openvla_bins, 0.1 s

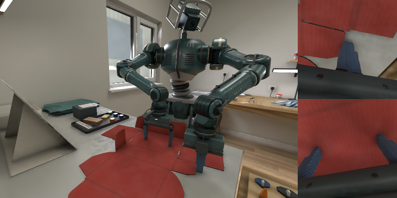R 39 184 615, -2 98 22, -90 -11 43, 106. L 166 225 449, -3 98 22, 90 12 -41, 0. Base. Camera 1127, 2 -98 -22

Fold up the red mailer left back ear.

128 128 128 128 128 128 247 128 126 127 132 125 136 1 128 128 128
